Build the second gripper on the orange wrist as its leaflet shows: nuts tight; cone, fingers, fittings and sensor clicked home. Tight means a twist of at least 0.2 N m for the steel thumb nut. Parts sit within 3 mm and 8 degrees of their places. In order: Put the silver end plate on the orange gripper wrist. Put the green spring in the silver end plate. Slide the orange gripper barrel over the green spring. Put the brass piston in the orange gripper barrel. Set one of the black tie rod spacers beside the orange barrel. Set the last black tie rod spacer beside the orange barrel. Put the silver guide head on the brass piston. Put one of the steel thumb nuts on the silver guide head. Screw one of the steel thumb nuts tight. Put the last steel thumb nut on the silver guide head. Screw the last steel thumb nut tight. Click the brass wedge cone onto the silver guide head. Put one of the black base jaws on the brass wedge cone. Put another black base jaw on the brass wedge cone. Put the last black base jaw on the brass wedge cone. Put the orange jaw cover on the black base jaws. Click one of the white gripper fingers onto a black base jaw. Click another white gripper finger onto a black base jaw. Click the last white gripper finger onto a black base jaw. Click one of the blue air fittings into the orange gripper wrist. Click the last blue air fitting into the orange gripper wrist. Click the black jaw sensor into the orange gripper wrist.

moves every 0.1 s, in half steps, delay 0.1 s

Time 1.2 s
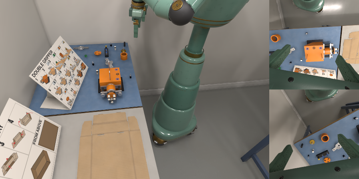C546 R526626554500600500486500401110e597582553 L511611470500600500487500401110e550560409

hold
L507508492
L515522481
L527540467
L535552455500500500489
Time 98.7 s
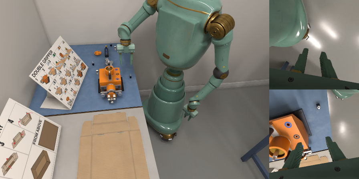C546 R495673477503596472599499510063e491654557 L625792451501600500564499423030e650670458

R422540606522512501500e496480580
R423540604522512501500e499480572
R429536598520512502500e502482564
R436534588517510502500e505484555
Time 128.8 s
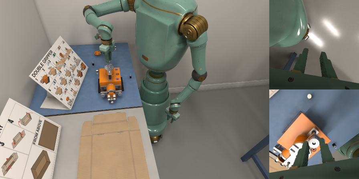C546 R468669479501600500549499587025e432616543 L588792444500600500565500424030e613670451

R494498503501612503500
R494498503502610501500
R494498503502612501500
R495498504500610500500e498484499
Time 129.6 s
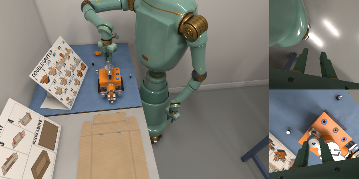C546 R467669479500600499583500444025e430608542 L587792444500600500564500424030e612670451

R498498504501610498500
R498498504500608500500
R499498502500574500500e499494502
R499498502500530500500
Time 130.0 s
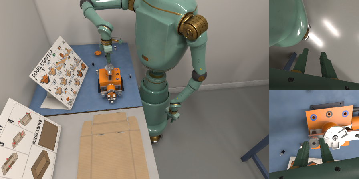C546 R467669479500600500519500402025e430602540 L587792444501600500564499424030e612670451

hold
hold
R499498502500502500510
R499498502500502500508
hold
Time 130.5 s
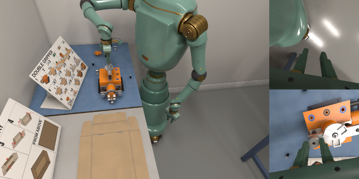C546 R467669479500600500513500401033e430603541 L587792444501600500564499424030e612670451

hold
R503500499500482500500
R503500499500438500500
R500500500500402500500
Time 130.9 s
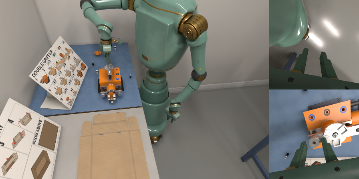C546 R467669479500600500518500402033e430603541 L587792444501600500564499424030e612670451

R499500502500388500500
R500500500500386500500
R502500501499386502500
R500500500499386502500
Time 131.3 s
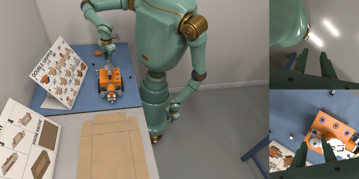C546 R467669479500600500582500443033e430607542 L587792444501600500564499424030e612670451

R500500500502386501500e504526502
R500500500502384501500
R502500501500386500500
R502498501500386500500
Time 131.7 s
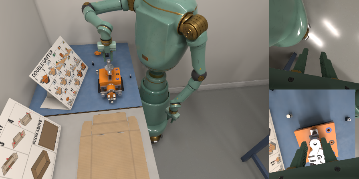C546 R467669479500600500597500525033e431612542 L587792444501600500564499424030e612670451

R500498500499386502500
R500500500499386502500e506526501
R500500500502386501500
R500500500502386501500
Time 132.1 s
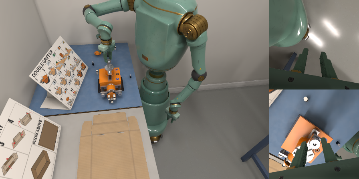C546 R467669479500600500544500590033e432616543 L587792444501600500564499424030e612670451

R500500500500388500500
R499500502500386500500e509530505
R499500502499388502500
R502500501499386502500
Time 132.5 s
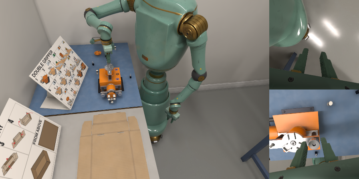C546 R467669479500600501461500592033e433621543 L588792444501600500564499424030e612670451

R502500501500386500500
R500498500500386500500e512530499
R500500500500388500500
R500500500502386501500
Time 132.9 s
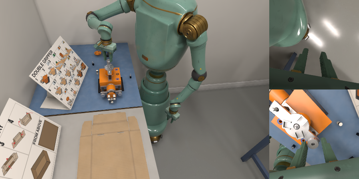C546 R467669479500600500405500531033e435627543 L587792444500600500564500424030e613670451

R500500500501386503500e515530497
R500500500499386502500
R500500500500386500500
R500500500500406500467
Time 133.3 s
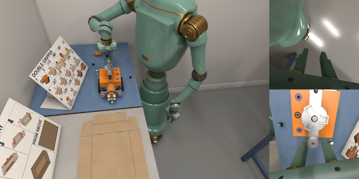C546 R467669479499600500415499448033e439634543 L587792444501600500564499424030e613670451

R500500500500448500500
hold
hold
R498500499500518500500e501500498
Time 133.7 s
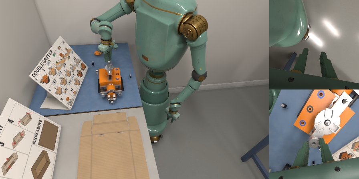C546 R467669479500600500445500416025e440637543 L588792444500600500564499424030e613670451

R498500499500560500500
R498500499500596500500
R498500499500610500500e484470500
R496500498500612500500
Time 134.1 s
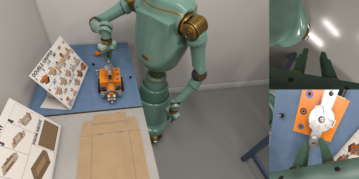C546 R467669480500600500418500443025e439634543 L587792444500600500564499424030e612670451

R496500498500614500500
R496500498500612500500e488472498
R495500497500612500500
R495500497499614502500
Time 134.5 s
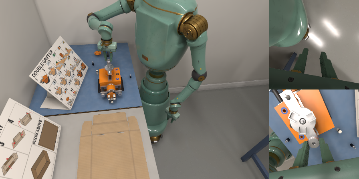C546 R467669480500600500402500521025e436628543 L588792444500600500564499424030e613670451

R495498497499612502500e491476500
R494498499499612502500
R492498498499612502500
R492498498500612500500
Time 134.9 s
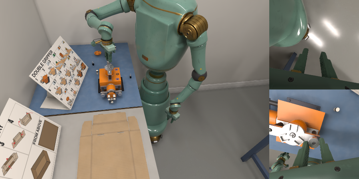C546 R468669479501600500450500586025e434622543 L588792444500600500565500424030e613670451

R491498500500612500500e493476501
R493498501501614503500e494478499
R493498501501612503500
R493498501501612503500
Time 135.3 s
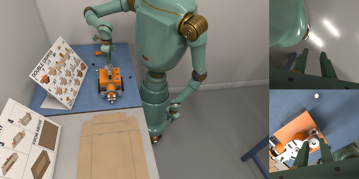C546 R468669479501600500529500596025e432618543 L588792444500600500565500424030e613670451

R492498502501612503500
R494498503500614500500
R494498503500612500500e496478498
R495498504502612501500
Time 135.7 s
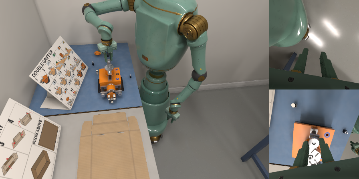C546 R467669479501600499590499543025e431612542 L588792444500600500564500424030e612670451

R495498504502612501500
R495498504500612500500
R495498504500612500500e498482499
R498498504501612498500
